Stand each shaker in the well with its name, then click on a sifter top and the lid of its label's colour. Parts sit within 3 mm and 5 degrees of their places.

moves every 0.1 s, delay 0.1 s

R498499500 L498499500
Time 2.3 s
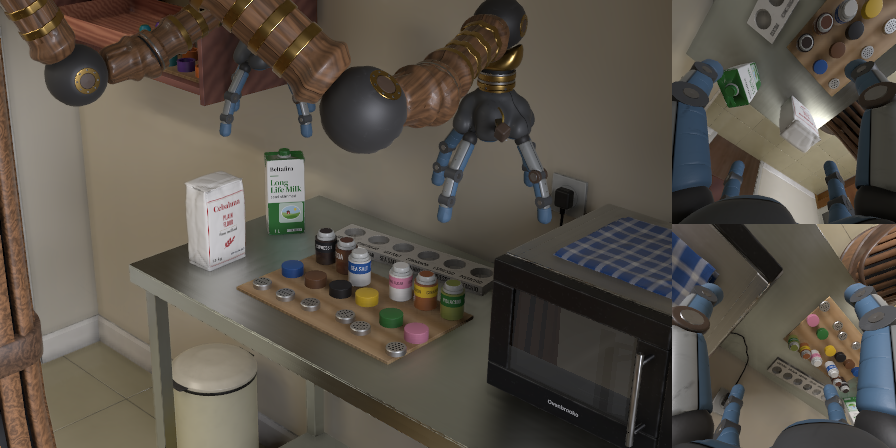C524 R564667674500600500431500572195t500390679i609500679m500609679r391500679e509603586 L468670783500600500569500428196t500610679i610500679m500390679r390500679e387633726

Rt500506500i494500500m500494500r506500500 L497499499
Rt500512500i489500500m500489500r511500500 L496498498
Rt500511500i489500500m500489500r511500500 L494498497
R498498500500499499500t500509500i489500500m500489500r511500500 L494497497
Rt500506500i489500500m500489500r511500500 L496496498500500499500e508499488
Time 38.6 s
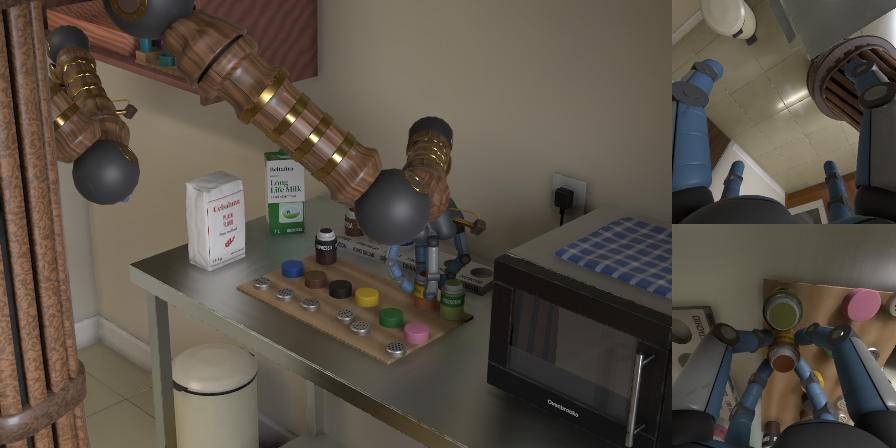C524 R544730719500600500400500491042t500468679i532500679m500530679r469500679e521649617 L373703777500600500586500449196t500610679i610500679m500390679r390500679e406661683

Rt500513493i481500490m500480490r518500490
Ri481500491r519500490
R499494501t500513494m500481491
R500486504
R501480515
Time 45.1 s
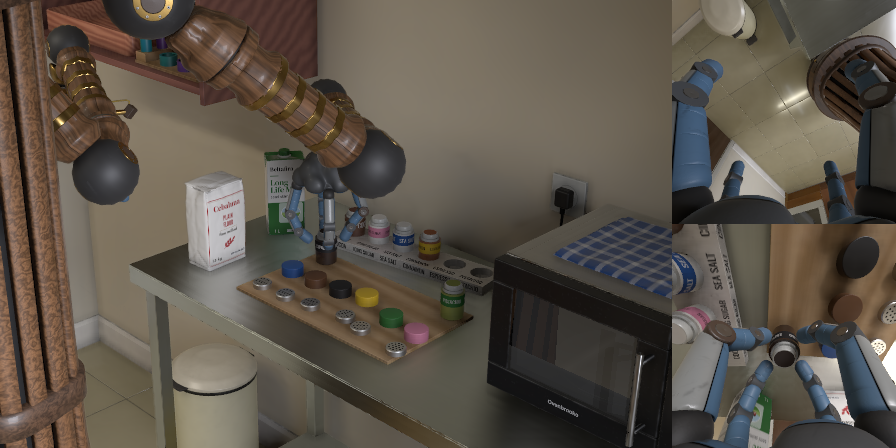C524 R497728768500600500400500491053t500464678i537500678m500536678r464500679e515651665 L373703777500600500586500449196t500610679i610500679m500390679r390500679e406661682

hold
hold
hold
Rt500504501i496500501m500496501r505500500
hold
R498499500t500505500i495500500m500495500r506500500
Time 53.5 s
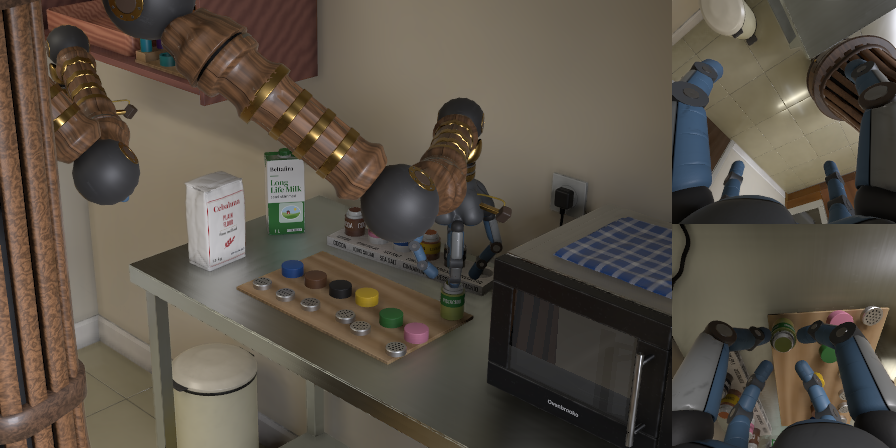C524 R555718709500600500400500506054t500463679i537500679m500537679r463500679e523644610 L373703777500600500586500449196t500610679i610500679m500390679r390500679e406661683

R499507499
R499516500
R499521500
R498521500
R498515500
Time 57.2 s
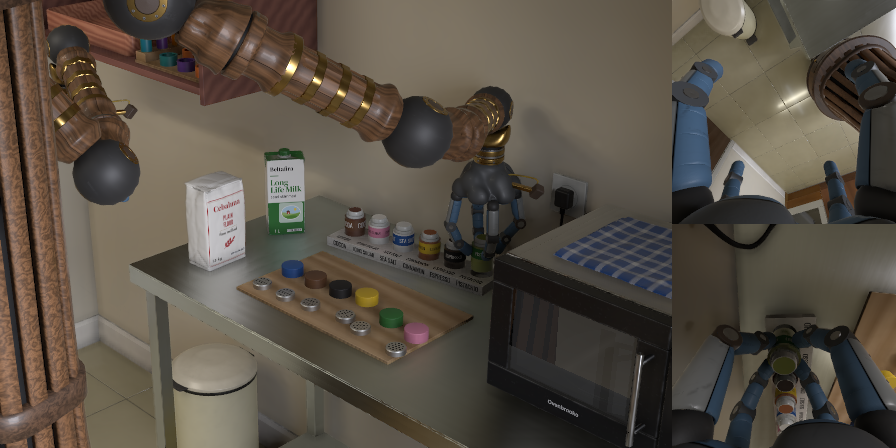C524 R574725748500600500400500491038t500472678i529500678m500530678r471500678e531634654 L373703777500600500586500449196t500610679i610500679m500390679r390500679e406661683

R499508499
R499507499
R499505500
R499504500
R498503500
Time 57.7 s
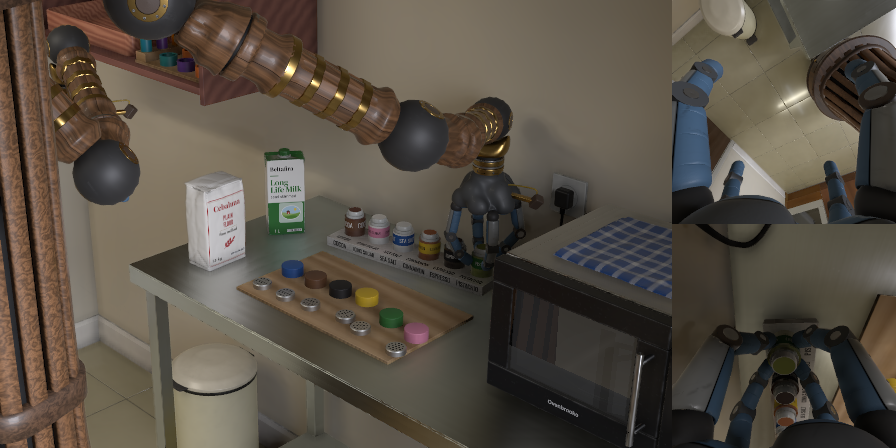C524 R574730748500600500400500491038t500472678i529500678m500530678r471500678e530635656 L373703777500600500586500449196t500610679i610500679m500390679r390500679e406661683

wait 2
Rt500506497i490500496m500490496r510500496
R498500499t500501500i499500500m500499500r501500500
Rt500499500i501500500m500501500r499500500
Rt500499500i502500500m500502500r499500500
Rt500498499i502500499m500502499r498500499
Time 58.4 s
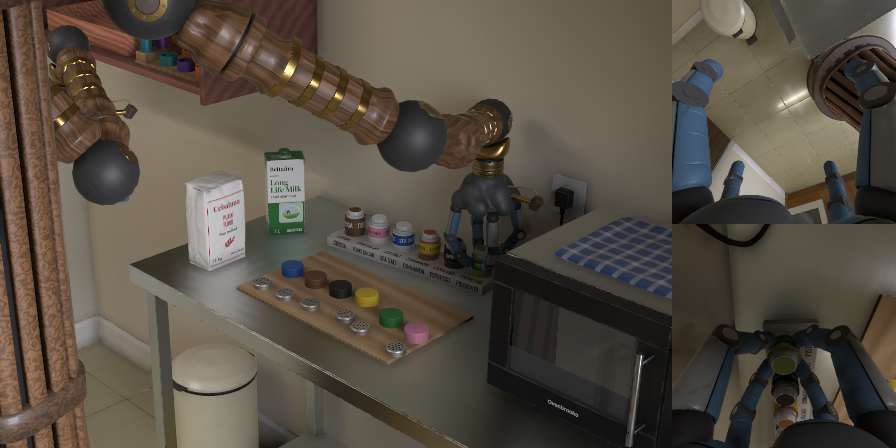C524 R574731748501600500400501491041t500471679i530500678m500531679r470500679e530636656 L373703777500600500586500449196t500610679i610500679m500390679r390500679e406661683

Rt500497500i502500500m500503500r498500500
Rt500496500i503500500m500503500r496500500
R499498500m500502500r497500500
R499497500m500501500r498500500
R498496500i502500500
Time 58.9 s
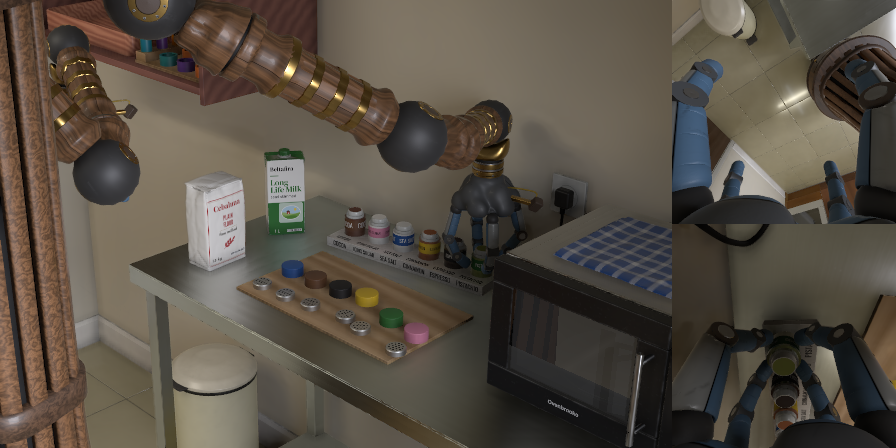C524 R574731748501600500400501491048t500466678i533500678m500534678r466500678e529636656 L373703777500600500586500449196t500610679i610500679m500390679r390500679e406661683

R498493499i501500501m500501501
R499488499t500499501i501500501
R497479497r499500501
R491470494t500499500
R482473485500501501500e505497478
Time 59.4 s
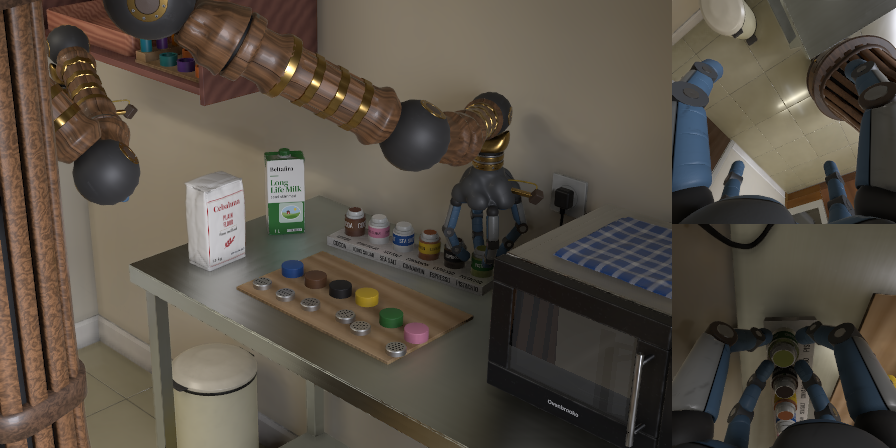C524 R573726747501600500400501491051t500465679i535500679m500535679r465500678e531635653 L373703777500600500586500449196t500610679i610500679m500390679r390500679e406661683

R470487475500503501500e500507468
R463499469500505500500
R461505468500506501500
R461506468499506501500
R461507468499507501500
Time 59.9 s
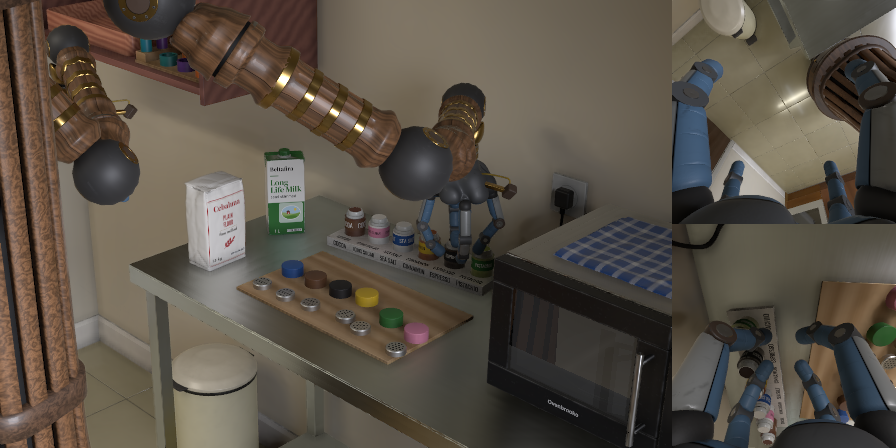C524 R558720734501600501400501498051t500465679i535500679m500535679r464500679e529641633 L373703777500600500586500449196t500610679i610500679m500390679r390500679e406661683

R461507468499508501500e483518468
R461507468499508501500
R461507468499507501500
R461507468499507501500
R461507467499507501500
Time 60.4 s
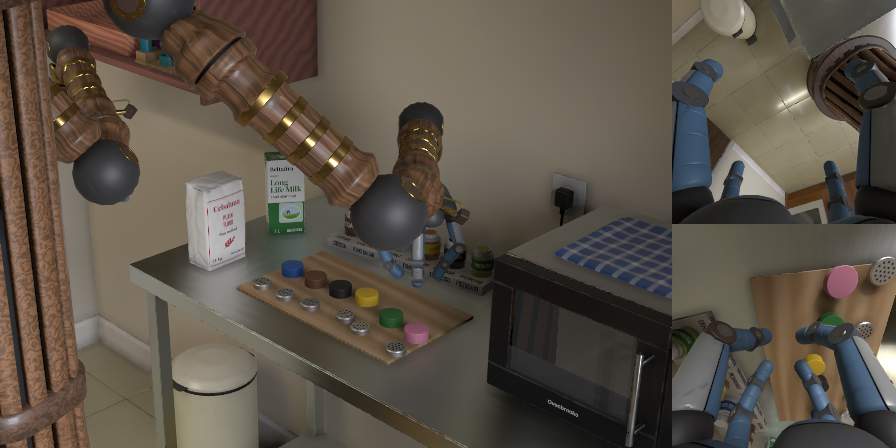C524 R538724717501600501401501512051t500465679i535500679m500535679r464500679e518651613 L373703777500600500586500449196t500610679i610500679m500390679r390500679e406661683

R461507467499506501500
R462508469499504501500
R464509472499503501500e491496473
R472509477e506483478
R481509484e513480487
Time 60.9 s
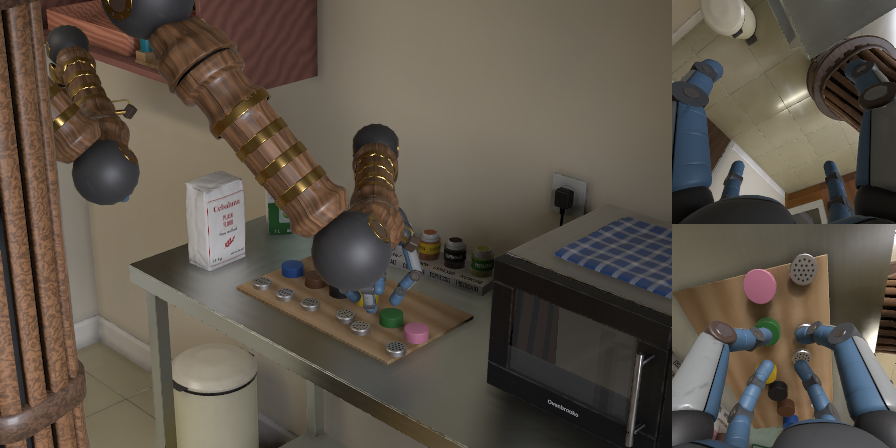C524 R518728700501600501402501522051t500465679i535500679m500535679r464500679e507656596 L373703777500600500586500449196t500610679i610500679m500390679r390500679e406661683

R489507491e512485494
Re507493499
hold
hold
R498509499
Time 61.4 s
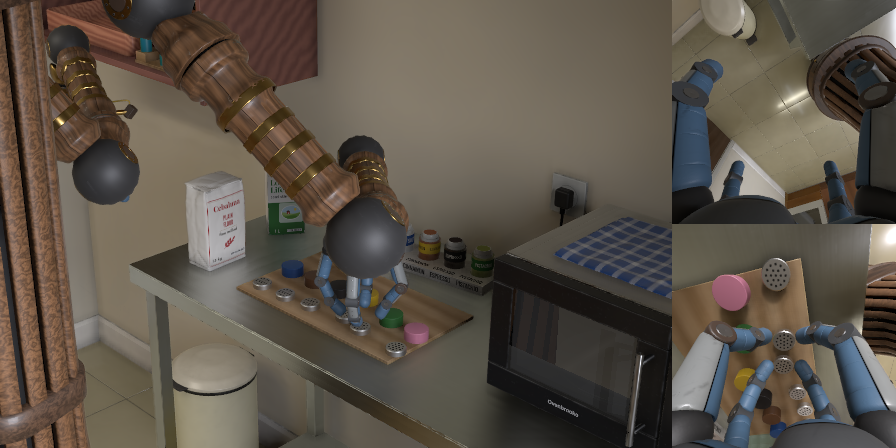C524 R513731695501600500402501522051t500465679i535500679m500535679r464500679e511649592 L373704777500600500586500449196t500610679i610500679m500390679r390500679e406661683

R499519499
R499518499
R499511499
R499504499
hold
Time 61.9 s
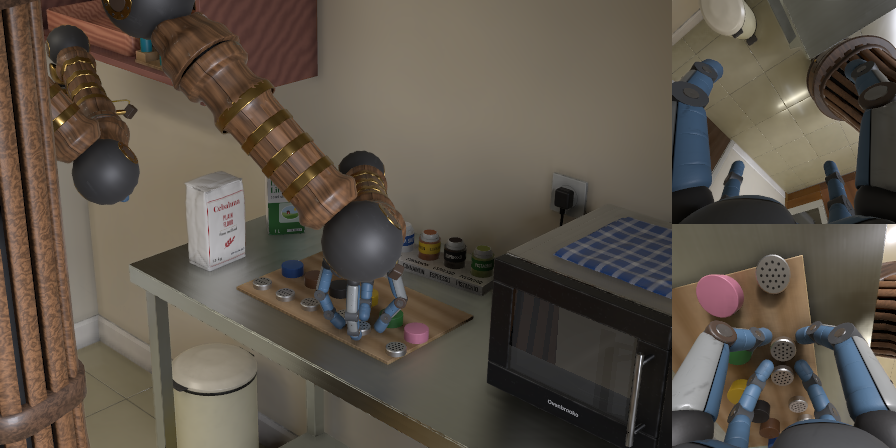C524 R513738695500600500402500522051t500465679i535500679m500535679r465500679e510651592 L373703777500600500586500449196t500610679i610500679m500390679r390500679e406661683

R499501500
hold
R499501500500500500500t500502500i497501500m499497500r503500500
R500500499t500508500i495500500m500491500r509500500
R500499499t500511500i495500500m500490500r511500500
Rt500504500i495500500m500495500r506500500
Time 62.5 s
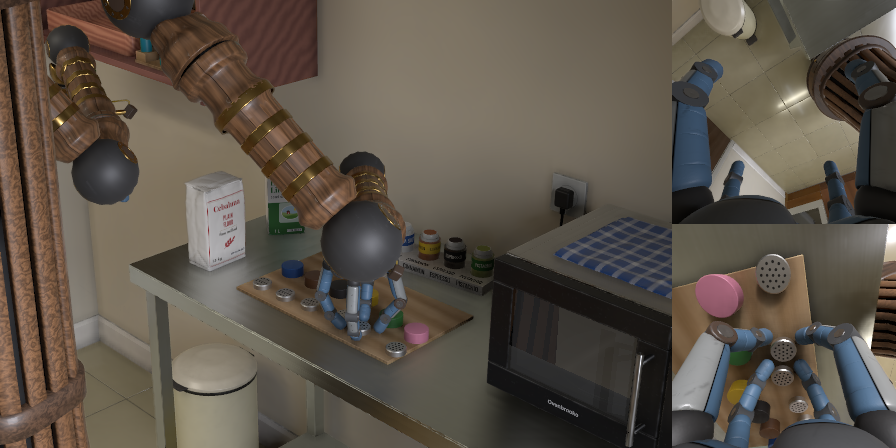C524 R513738695500600500402500522046t500467679i533500679m500533679r467500679e510651592 L373704777500600500586500449196t500610679i610500679m500390679r390500679e406661683

R499499500t500504500i494500500m500496500r505500500
Rt500499500m500499500
Rt500503499i497500498m500496498r504500498
Ri499500498
Ri499500498
hold
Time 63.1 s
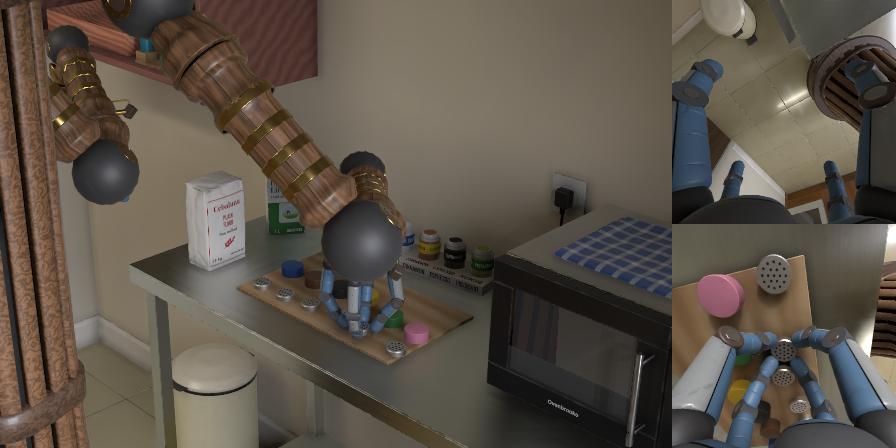C524 R513738695500600500402500522033t500474679i528500678m501526679r475500679e510651592 L373703777500600500586500449196t500610679i610500679m500390679r390500679e406661683

hold
R501491501
R505482505
R514477513
R524476522
R530480527500498500500t500500501i501500501m500501501r499500501e518495527
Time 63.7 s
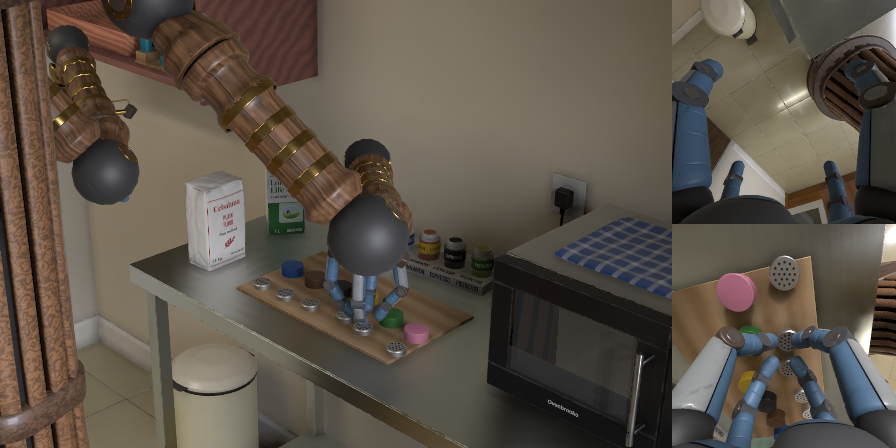C524 R516731698500600500402500522029t500475678i527500678m500524677r477500677e513649595 L373703777500600500586500449196t500610679i610500679m500390679r390500679e406661683

R520489518t500499501
R506497505t500501500i499500500m500499500r501500500
R499499499t500500501i498500501m500500501r499500501
Rt500502499i498500499m500498499r502500499
Rt500500501i501500501m500501501r499500501
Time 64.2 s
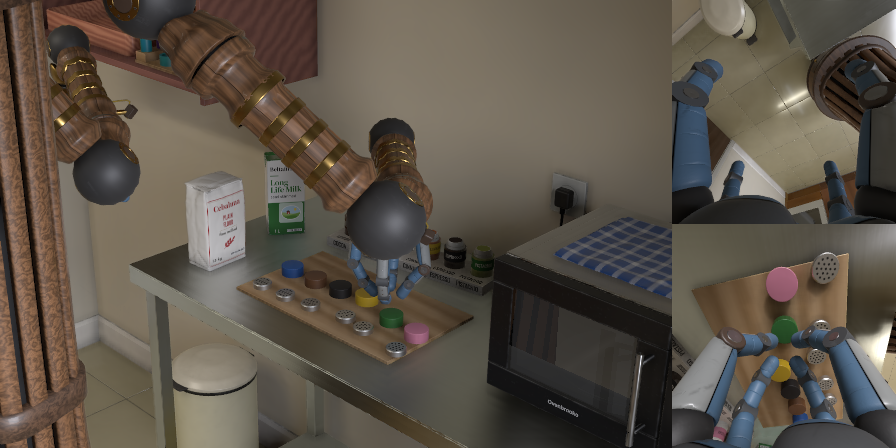C524 R525726706500600500402500520029t500475679i527500678m500524678r477500678e518647602 L373703777500600500586500449196t500610679i610500679m500390679r390500679e406661683

Ri499500500
R497499499t500495501i503500501m500505501r494500501
R492497493t500490500i508500500m500510500r490500500
R486497486
R478502479r493500500
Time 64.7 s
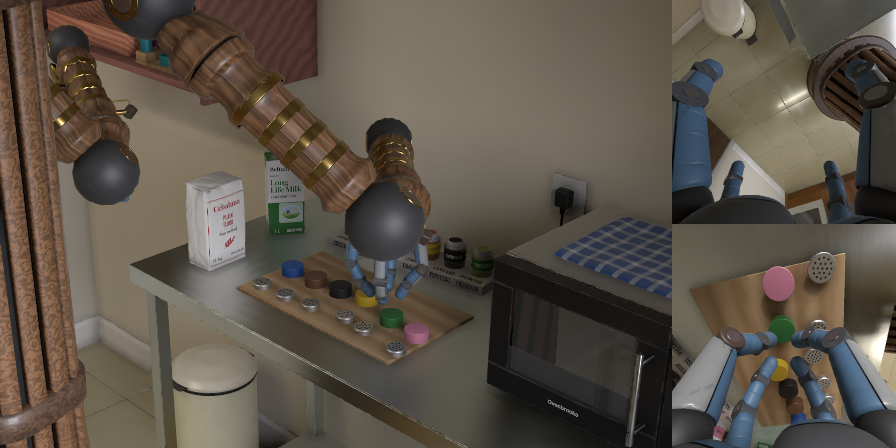C524 R524726704500600500402500520037t500472679i528500679m500528679r472500679e517647600 L373704777500600500586500449196t500610679i610500679m500390679r390500679e406661683

R475508477
R480511483
R489510490
R495506496
R498501499
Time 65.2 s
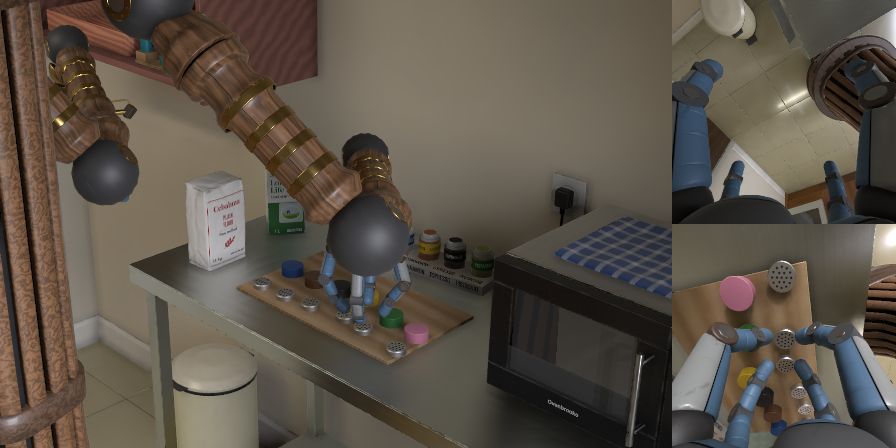C524 R514730695501600500402500520049t500466679i534500679m500534679r465500679e512649591 L373703777500600500586500449196t500610679i610500679m500390679r390500679e406661683

hold
hold
R499508500
R499517500
R499517500
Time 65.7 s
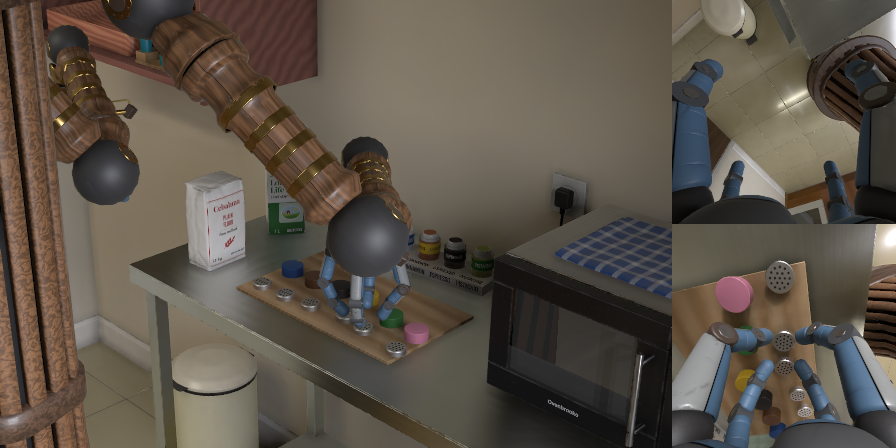C524 R514732695500600500402500520049t500466679i534500679m500534679r465500679e511649591 L373703777500600500586500449196t500610679i610500679m500390679r390500679e406661683

R499510500500500500500
R499504500
R498500500
hold
hold
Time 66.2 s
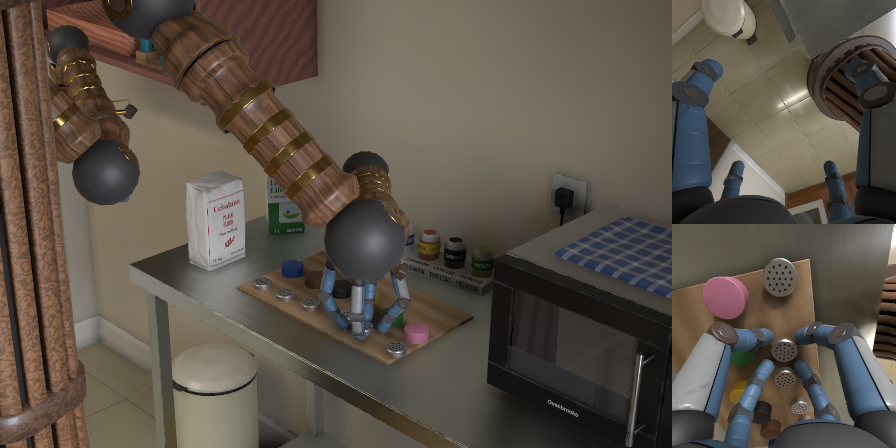C524 R514738695500600500402500520049t500466679i534500679m500534679r465500679e511650592 L373703777500600500586500449196t500610679i610500679m500390679r390500679e406661683

Rt500504500i498500500m500498500r503500500
Rt500506500i492500500m500495500r509500500
Ri495500500r505500500
Rt500506500i495500500m500495500r506500500
Ri495500500m500495500r505500500
Rm500495500r504500500
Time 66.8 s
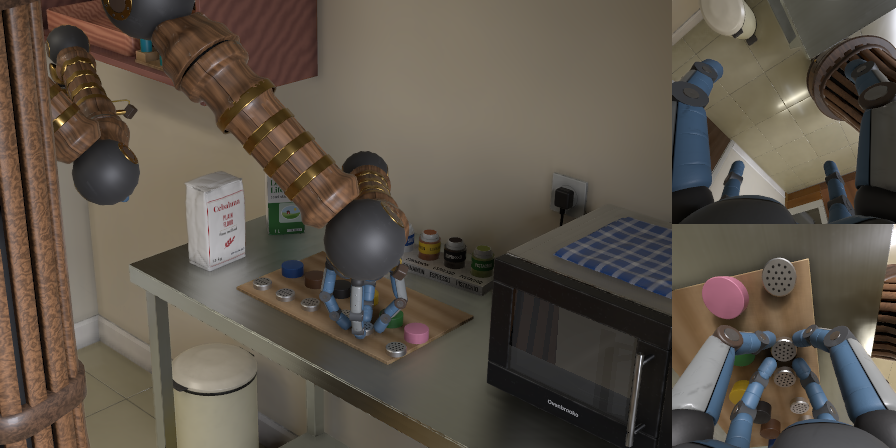C524 R514738695500600500402500520038t500472679i529500679m500530679r471500679e511650592 L373703777500600500586500449196t500610679i610500679m500390679r390500679e406661683

Rt500503498i496500498m500496498r504500498
Ri497500498
hold
hold
Rt500502500
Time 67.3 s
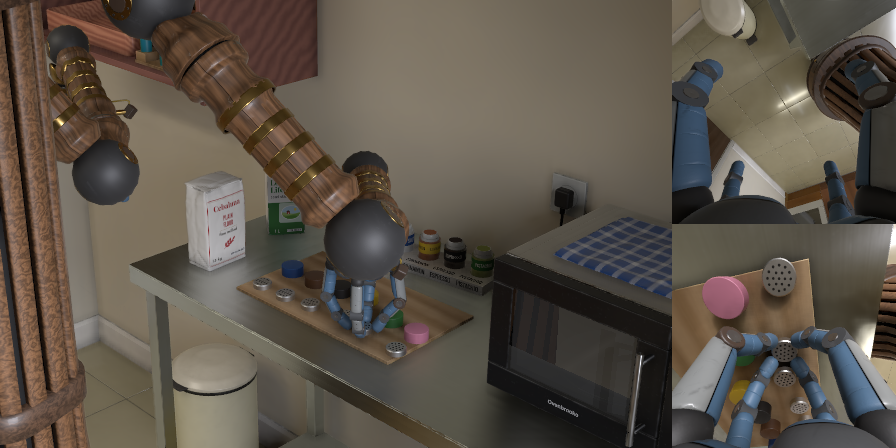C524 R514738695500600500402500520032t500475678i526500678m500527678r474500678e511650592 L373703777500600500586500449196t500610679i610500679m500390679r390500679e406661683

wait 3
R499501500
R499502500
R499502500
Re497504501
R499502499
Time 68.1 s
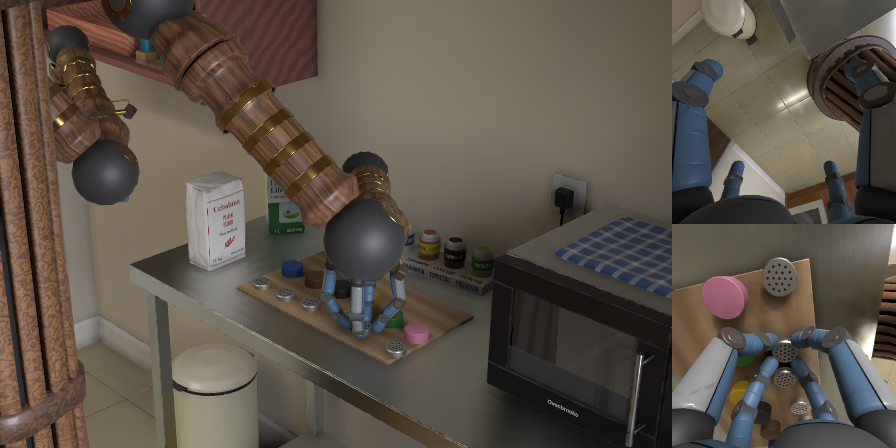C524 R514738695500600500402500520032t500475679i526500678m500527678r474500678e511650592 L373703777500600500586500449196t500610679i610500679m500390679r390500679e406661683

hold
hold
R499500500
R499497500
R499493499
R499491499
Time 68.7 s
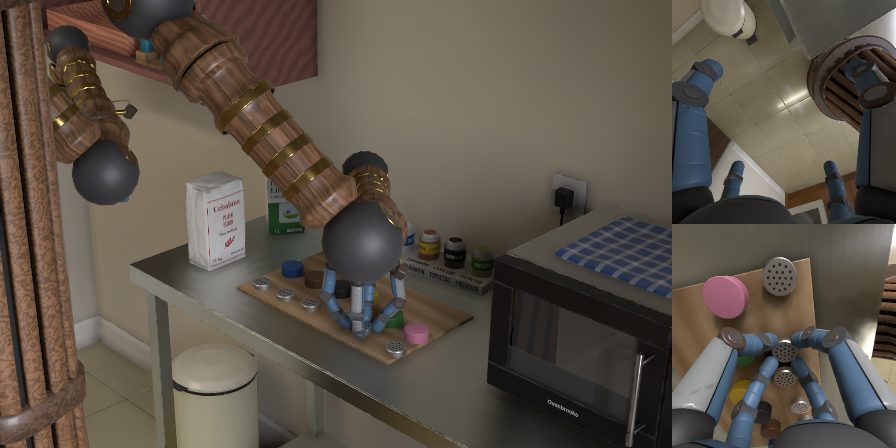C524 R514737695500600500402500520032t500475679i526500678m501527678r474500678e510651592 L373704777500600500586500449196t500610679i610500679m500390679r390500679e406661683

hold
Ri499500500r501500500
Rt500499500i502500501m500502501r497500501
Rt500501499i499500500m499500500r501500500
hold
Rr501500500
R499495500t500499500i501500500m500501500r499500500
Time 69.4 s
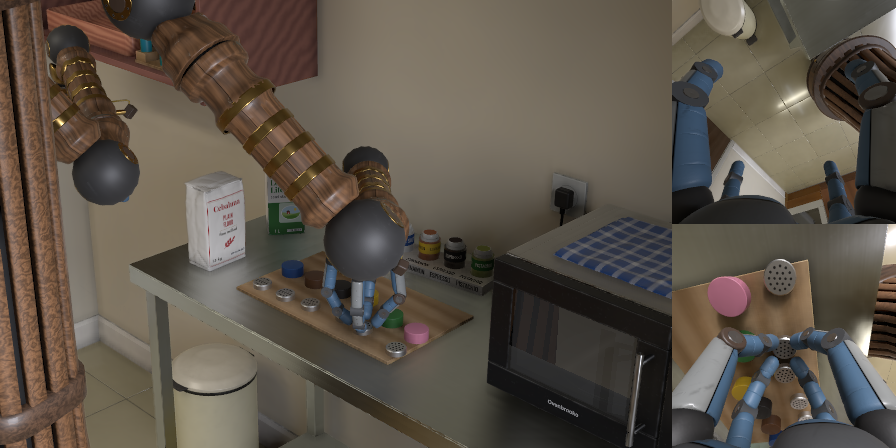C524 R514735695500600500402500520029t500477678i524500678m500525677r476500678e510650592 L373703777500600500586500449196t500610679i610500679m500390679r390500679e406661683

R499490500t500494501i506500501m500505501r494500501
R498485499t500489501i510500501m500509501r490500501
R498480500t500489501i510500501m500508501r490500501
R499481500
R499486500
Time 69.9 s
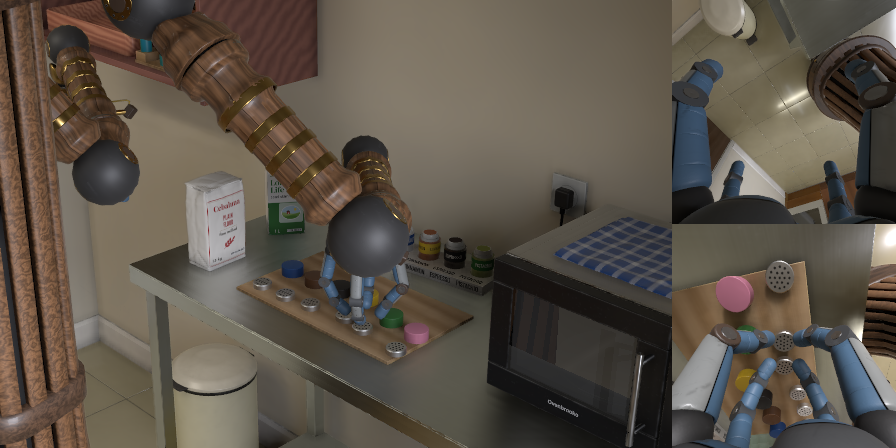C524 R514729695500600500402500520045t500468679i531500678m500532678r469500678e512648591 L373703777500600500586500449196t500610679i610500679m500390679r390500679e406661683

R499492499
hold
hold
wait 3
R498499501
hold
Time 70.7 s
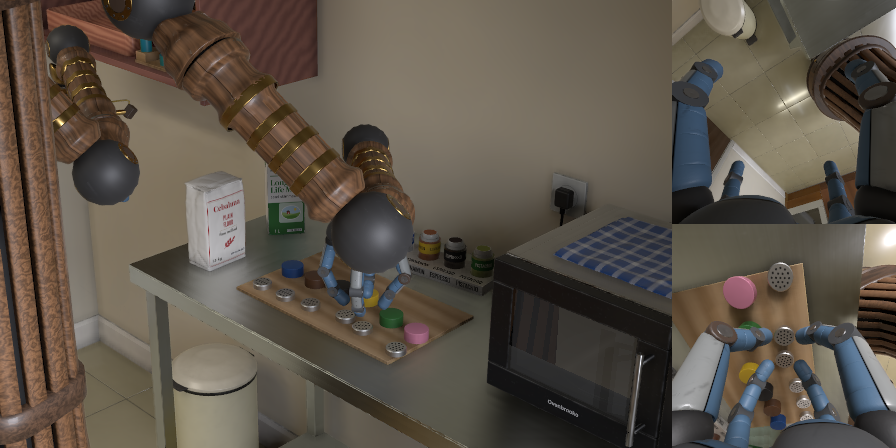C524 R514726695500600500402500520050t500465679i535500679m500534679r466500679e513647591 L373703777500600500586500449196t500610679i610500679m500390679r390500679e406661683

R499499500
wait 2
Rt500499501i502500501m500502501r498500501
Rt500486505i517500505m500515505r483500505
Rt500463507i549500506m500541507r450500506
Rt500441503i594500488m500562502r406500488
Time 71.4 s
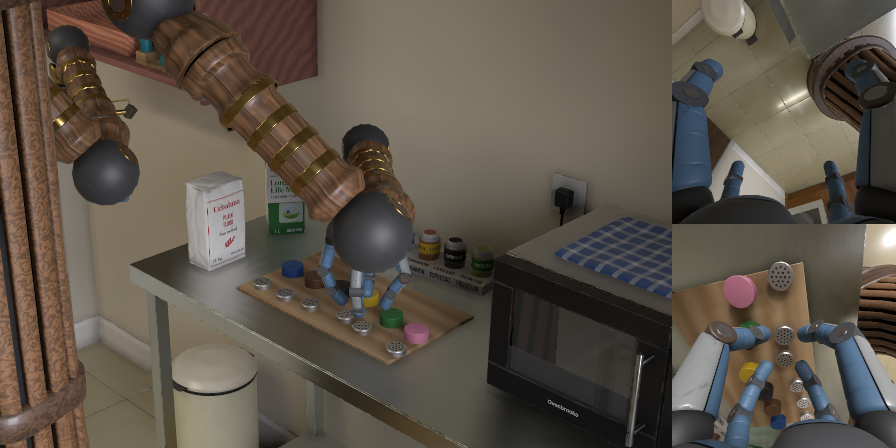C524 R514726695500600500402500520065t500457682i543500682m500542682r457500682e513647591 L373703777500600500586500449196t500610679i610500679m500390679r390500679e406661683

Rt500443496i584500481m500561495r415500482
Rt500462493i556500479r444500479
Rt500480494i522500487r478500486
Rt500491497i514500490r491500493
Ri511500492r492500493
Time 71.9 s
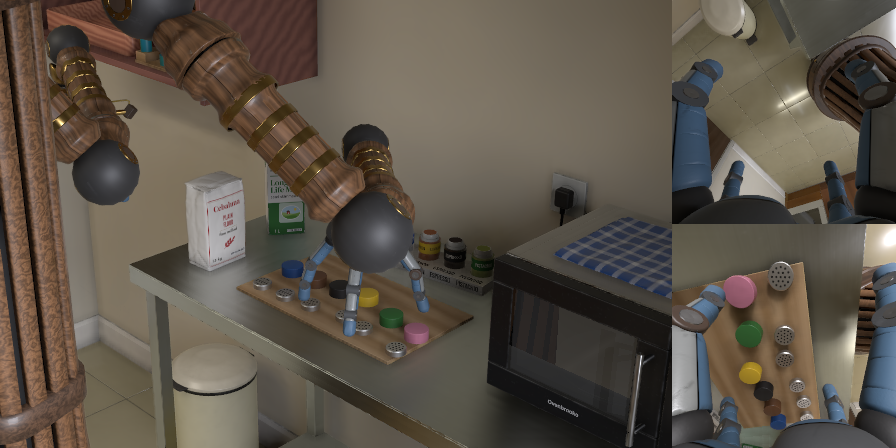C524 R514726695500600500402500520195t500391679i636500666m500608679r367500668e513647591 L373703777500600500586500449196t500610679i610500679m500390679r390500679e406661683

Ri509500493r492500494
Rt500501500r494500495
R499500500t500509500m500496500r491500492
R499502500t500514500m500490500
R498504499t500513500m500488500
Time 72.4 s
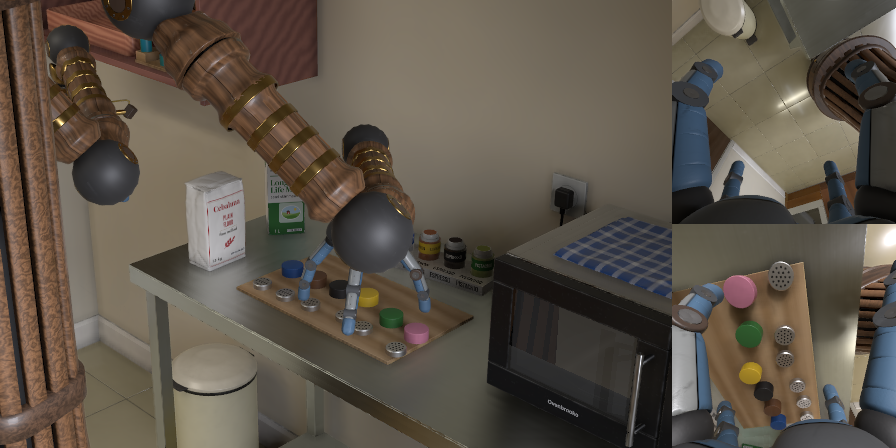C524 R514726695500600500402500520193t500394679i646500657m500607679r360500663e513647591 L373703777500600500586500449196t500610679i610500679m500390679r390500679e406661683

R498506499t500509500m500488500
R499506499t500506500m500488500
Rt500505500m500488500
Rt500505500m500488500
Rt500506500m500488500
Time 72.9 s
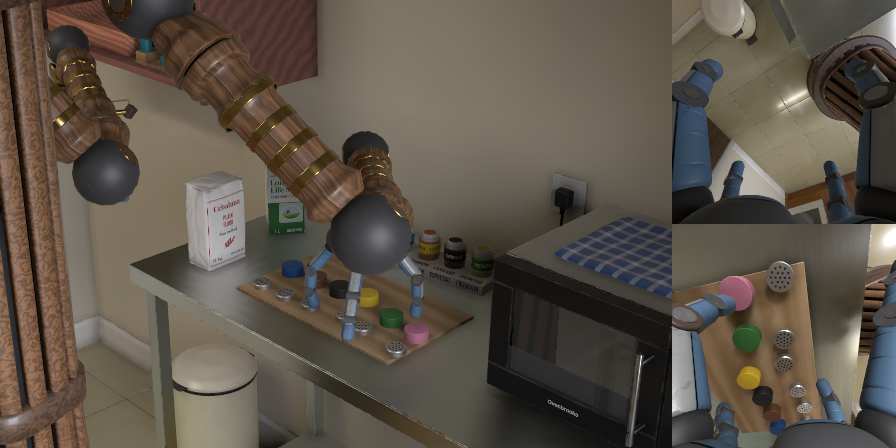C524 R514729695500600500402500520160t500408679i646500657m500588679r359500662e512648591 L373703777500600500586500449196t500610679i610500679m500390679r390500679e406661683

Rt500507500m500488500
Rt500508500m500488500
Rt500509500m500488500
Rt500509500m500488500
Rt500508500m500488500
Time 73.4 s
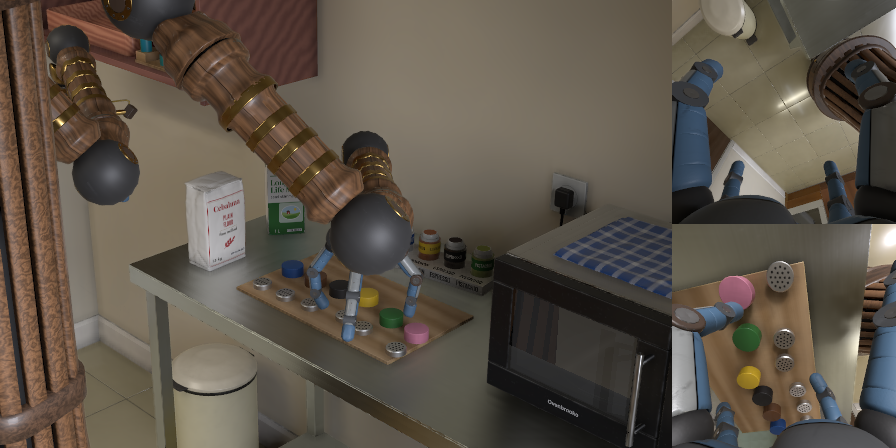C524 R514729695500600500402500520131t500420679i646500657m500570679r359500662e512648591 L373703777500600500586500449196t500610679i610500679m500390679r390500679e406661683

Rt500508500m500488500
Rt500508500m500488500
Rt500511500m500488500
Rt500512500m500488500
Rt500512500m500488495
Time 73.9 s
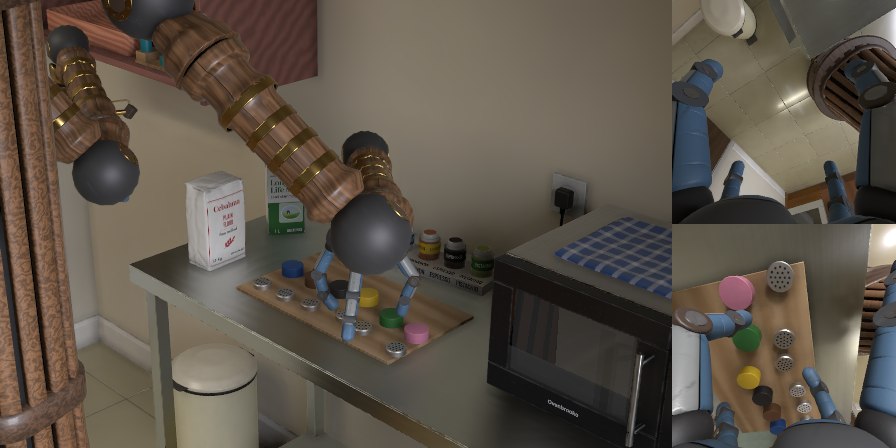C524 R514729695500600500402500520099t500434679i646500657m500553679r359500662e512648591 L373703777500600500586500449196t500610679i610500679m500390679r390500679e406661683

Rt500512500m500488490
Rt500512500m500489488
Rt500512499m500495493
Rt500512494m500495494
Rt500512489m500496495
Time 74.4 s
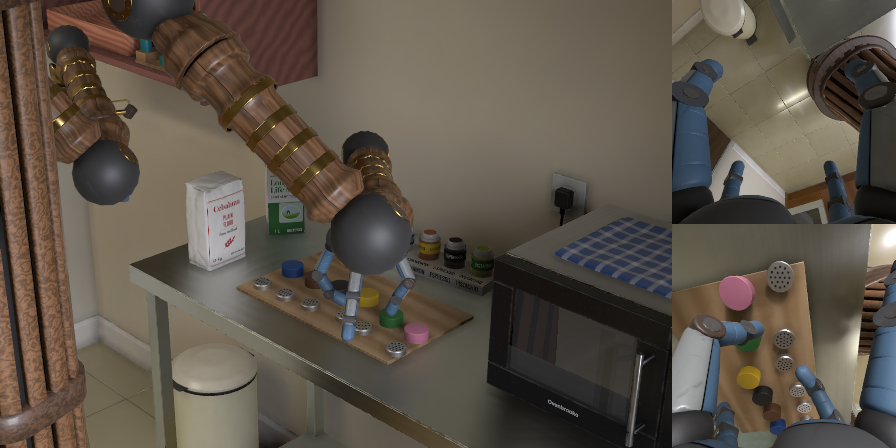C524 R514729695500600500402500520065t500453678i646500657m500537667r359500662e512648591 L373703777500600500586500449196t500610679i610500679m500390679r390500679e406661683

Rt500511487
Rt500508493m500498498
Rt500506500i497500502m500491495r497500498
Rt500497503i499500500m501500500r495500495
Rt500500497i500500499m500501501
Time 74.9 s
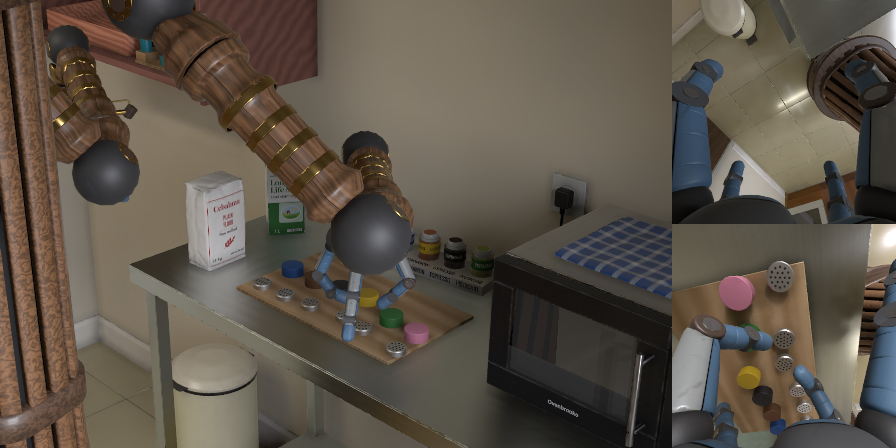C524 R514729695500600500402500520043t500467667i644500659m500530661r358500661e512648591 L373703777500600500586500449196t500610679i610500679m500390679r390500679e406661683

Rt500503496i501500500m500498499r498500498
R499501500500501500500t500501497i502500499m500502501r498500498
R498507500500504500500
R498511501500507500500t500499499
R498512500500506499500m500502501e490511502
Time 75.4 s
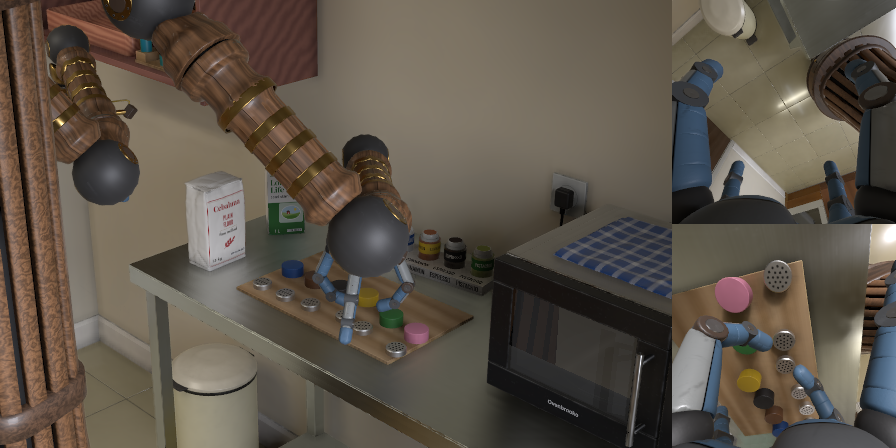C524 R514731695500600500403500524046t500466664i647500657m500532662r354500657e512649592 L373703777500600500586500449196t500610679i610500679m500390679r390500679e406661683

R498510500500504499500
R499505500t500500499
R499500500500501500500
hold
hold
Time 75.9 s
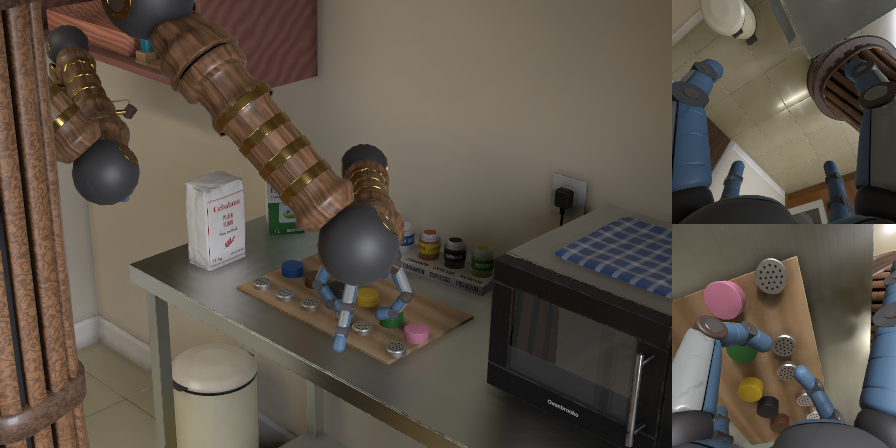C524 R514735695500600500405500530047t500467663i646500657m500533663r354500657e508652592 L373703777500600500586500449196t500610679i610500679m500390679r390500679e406661683

R499507499501501500500
R499514499
R499514499500501499500
R498510500
R498507500500500500500
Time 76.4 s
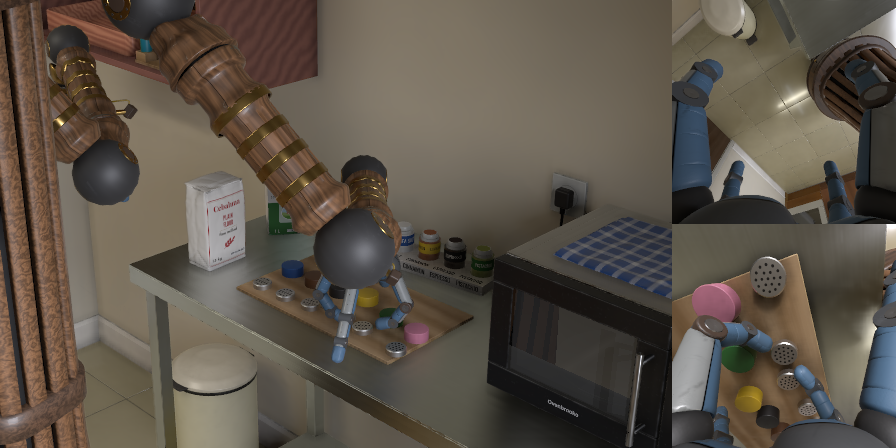C524 R514740695500600500405500531047t500467663i646500657m500533663r354500657e507654592 L373703777500600500586500449196t500610679i610500679m500390679r390500679e406661683

R499504500
hold
R499500500
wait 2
Rt500502500m500497500
Rt500504500m500495500
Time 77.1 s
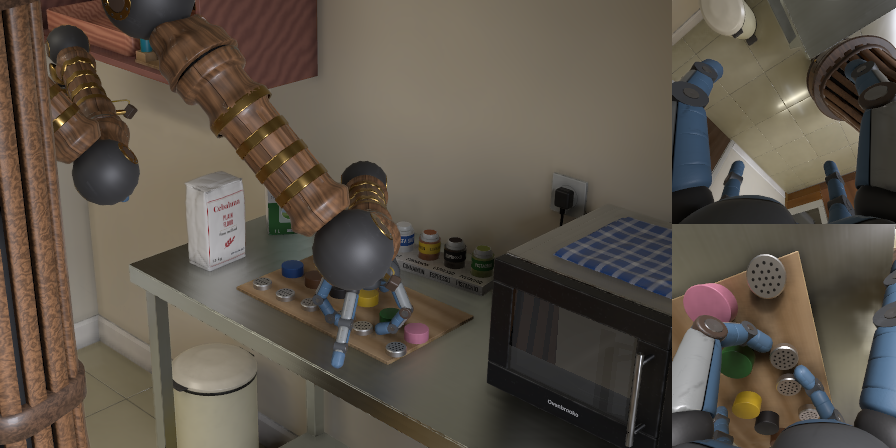C524 R514742695500600500405500531047t500467663i646500657m500533663r354500657e507654593 L373703777500600500586500449196t500610679i610500679m500390679r390500679e406661683

Rm500495500
Rm500495500
Rt500504500m500495500
Rt500505500m500495500
Rt500505500m500495500
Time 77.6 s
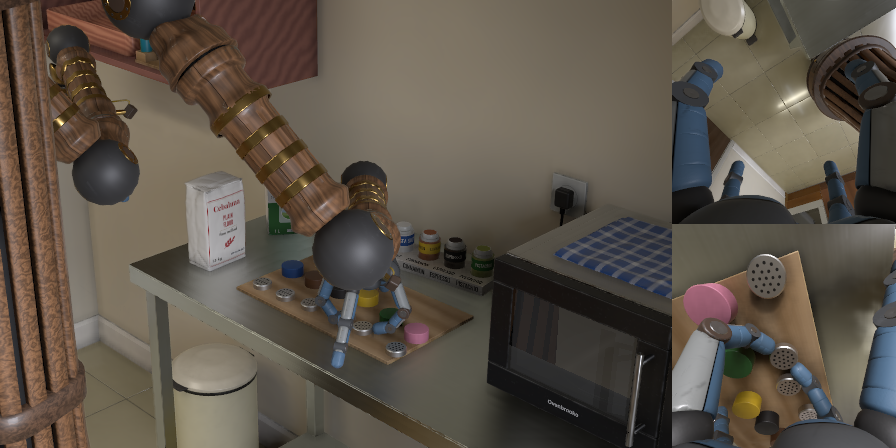C524 R514742695500600500405500531035t500472663i646500657m500526663r354500657e507654593 L373703777500600500586500449196t500610679i610500679m500390679r390500679e406661683

Rt500501499i499500501m500497498r501500501
Rt500502497i496500504m500494495r505500504
Ri492500507m500494495r508500506
Rt500504498i491500508m500494497r508500506
Ri492500507r508500506
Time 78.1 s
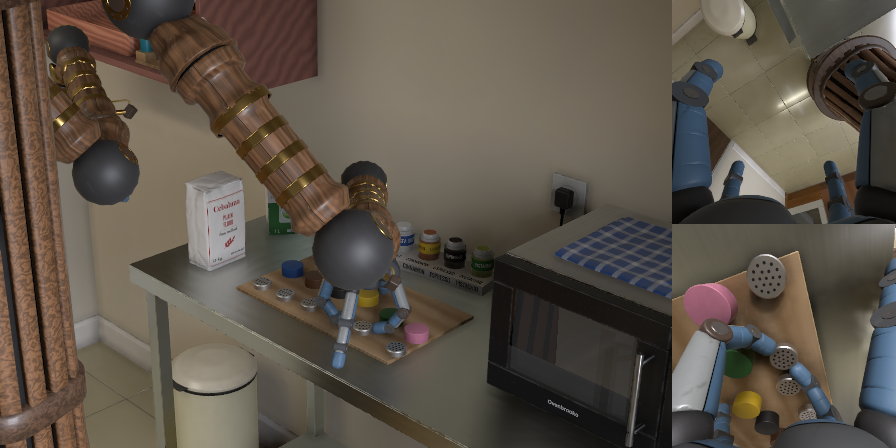C524 R514742695500600500405500531032t500473662i641500662m500524662r359500661e507654593 L373703777500600500586500449196t500610679i610500679m500390679r390500679e406661683

R499500499i493500505r506500505
Rr507500505
Rr507500505
R499501500i501500499r508500505
Rr508500505
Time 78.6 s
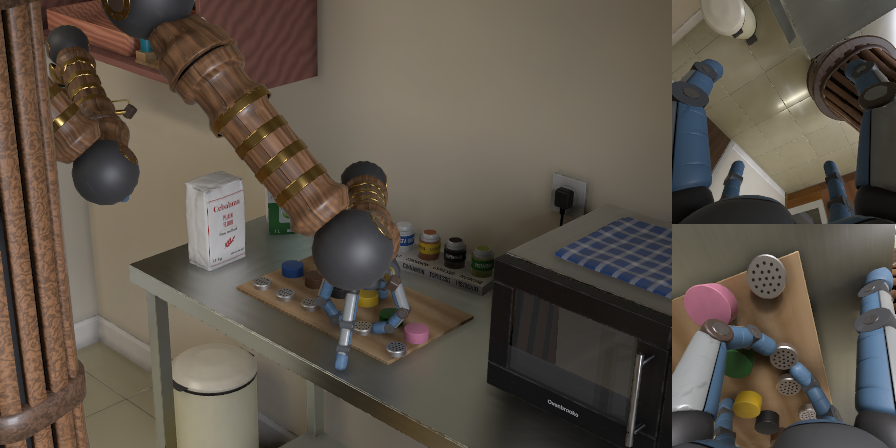C524 R514742695500600501405500531032t500473663i629500671m500525663r366500666e507654592 L373703777500600500586500449196t500610679i610500679m500390679r390500679e406661683

hold
hold
R499496499
R498493499
R498491499r506500504
R499488499r506500503
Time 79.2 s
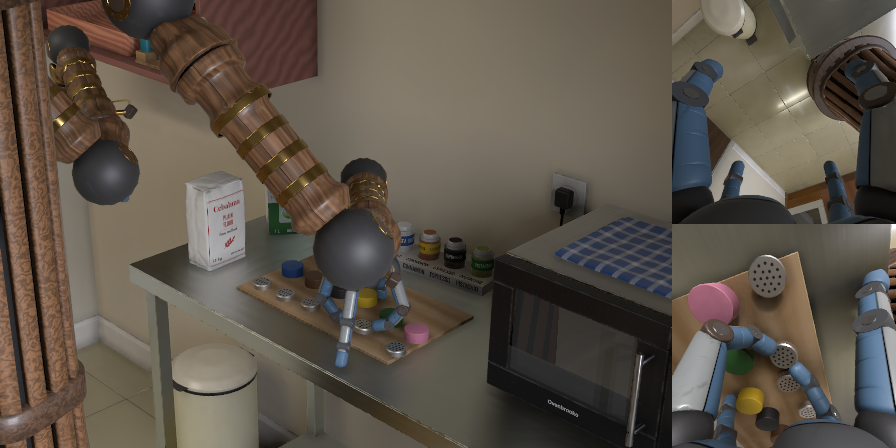C524 R514740695500600501405500531031t500474663i627500672m500524662r372500670e507654592 L373704777500600500586500449196t500610679i610500679m500390679r390500679e406661683

R499485499r506500503
R498484500
R498489500
R499496500
hold
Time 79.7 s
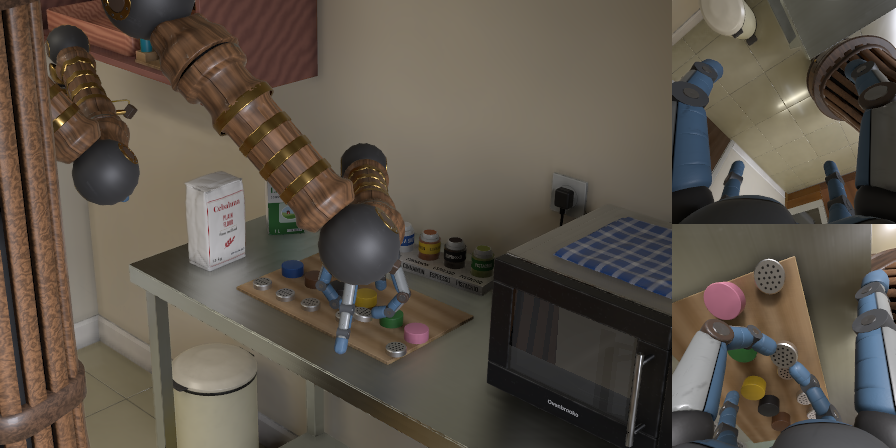C524 R514734695500600500405500531030t500474663i627500672m500523662r378500674e509652592 L373703777500600500586500449196t500610679i610500679m500390679r390500679e406661683

hold
R503492503
R508485507
R517483516500498499500
R527483525500496498500e518495525
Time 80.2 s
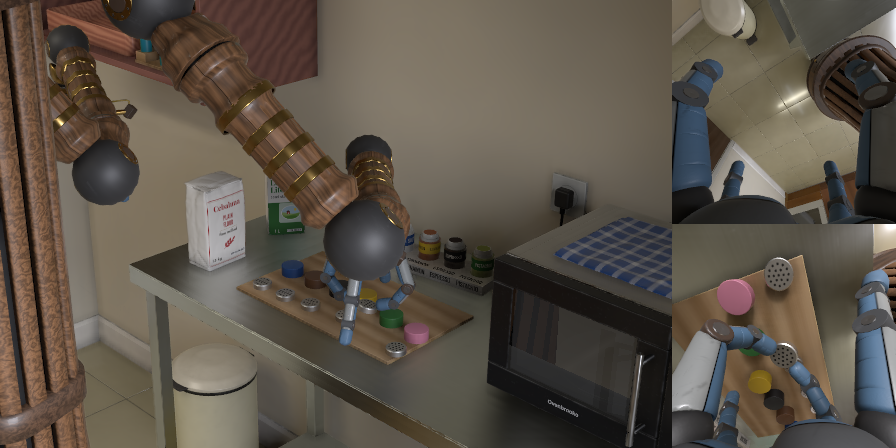C524 R517730698500600500405500531030t500474663i627500672m500523662r379500674e510651593 L373703777500600500586500449196t500610679i610500679m500390679r390500679e406661683

R533485530500492497500
R535488532501488496500
R536490532503486495500
R536491531503485494500
R534492530503484494500
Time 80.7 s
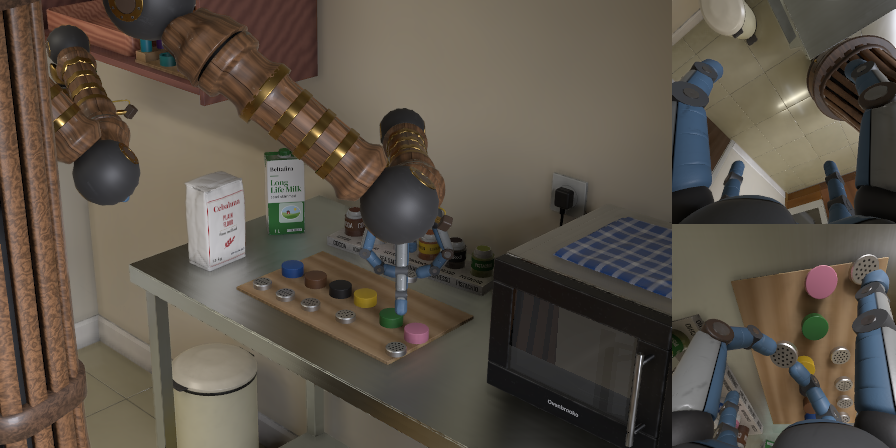C524 R536724715506600503401506511030t500474663i627500672m500523662r379500674e523644608 L373704777500600500586500449196t500610679i610500679m500390679r390500679e406662683

R533492529503483493500
R534492530503483493500
R535492531503484494500
R536493531503485494500
R536495531502487494500
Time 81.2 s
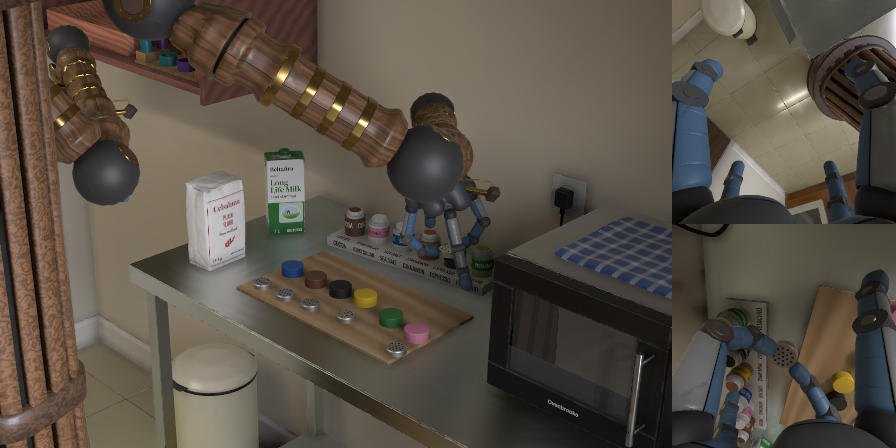C524 R556720733514598510403516480030t500474663i627500672m500523662r379500674e532635623 L373703777500600500586500449196t500610679i610500679m500390679r390500679e406662683

R536498530502491496500t500504497m501497498r501500501
R531502527502494497500
R522506518
R512509509
R504506503
